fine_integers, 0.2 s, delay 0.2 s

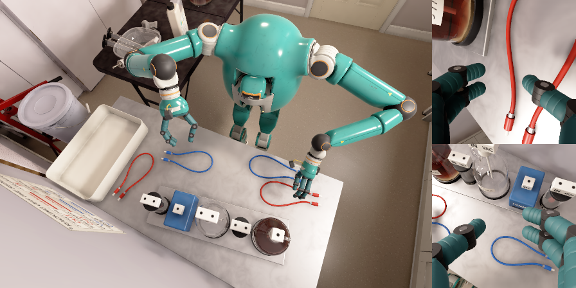R 521 -132 377, 52 28 -80, 47 -88 0, 40, tips 0 -29 146, 12 28 147, -12 28 147. L 472 313 71, 71 -7 -70, -70 -22 -68, 40, tips 0 29 145, 12 -28 147, -12 -28 147. Base. Camera 746 148 1006, -35 -24 -90, -37 92 -10
52116,-13241,37712,-27580,-6905,-9095,3970,0,-2897,14570,1151,2783,14683,-1151,2783,14683,47177,31341,7055,-19757,16272,-8818,3982,0,2888,14542,1152,-2803,14679,-1151,-2804,14678,0,0,0

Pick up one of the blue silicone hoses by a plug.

52116,-13251,37717,-27573,-6904,-9094,3989,0,-2890,14588,1151,2790,14695,-1151,2790,14695,44186,31131,7207,-20909,18479,-5471,4020,0,2931,14592,1151,-2815,14690,-1151,-2815,14690,2,2,0
